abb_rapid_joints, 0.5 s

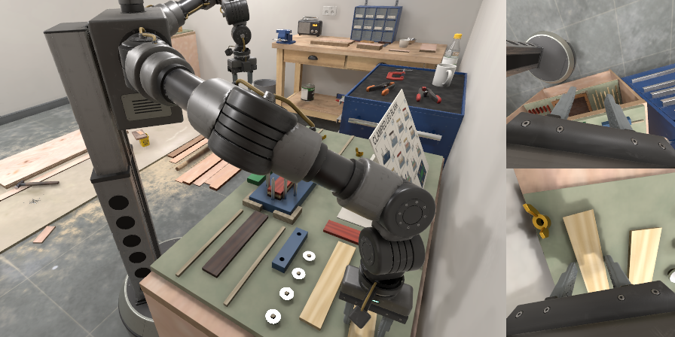R joints 87 73 -121 58 -61 16 33, 391 -730 36, 0 0 -100, -74 68 0, 52. L joints 115 32 -112 132 -70 10 109, 409 212 215, 0 0 -100, 98 20 0, 53. Torso joints 778. Base. Camera 104 -974 600, 23 81 -54, 96 -29 -2
T_ROB_R: MoveAbsJ [87.2,72.7,-120.7,58.3,-60.5,16.1,32.7], vmax, fine, tool0;
T_ROB_R: g_MoveTo 52.2;
T_ROB_L: MoveAbsJ [114.6,31.7,-112.0,131.8,-70.0,9.9,109.4], vmax, fine, tool0;
T_ROB_L: g_MoveTo 53.1;
Set_torso [778.3];
Set_base [0.0,0.0,0.0];

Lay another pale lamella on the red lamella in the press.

T_ROB_R: MoveAbsJ [86.4,72.6,-120.6,58.4,-59.7,15.7,33.2], vmax, fine, tool0;
T_ROB_R: g_MoveTo 34.4;
T_ROB_L: MoveAbsJ [114.6,31.7,-112.0,131.8,-70.1,10.0,109.4], vmax, fine, tool0;
